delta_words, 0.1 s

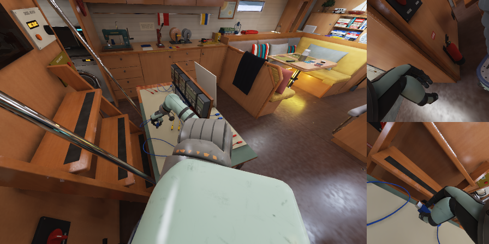R -142 546 518, 0 100 6, -100 0 -1, 4, tips 13 28 104, 13 51 104, 6 38 53. L -211 876 -379, 0 100 1, 91 0 -42, 22, tips 12 -22 104, 18 -57 105, 4 -57 105. Base. Head -75 44. Camera 1486, 2 71 71, 100 -3 0

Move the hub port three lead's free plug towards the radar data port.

R right 1 up 2 near 4 ccw 15 close 4t501513496i502488496m500500500 L right 0 tipaway 0 open 1t500500500i500499500 B500500500
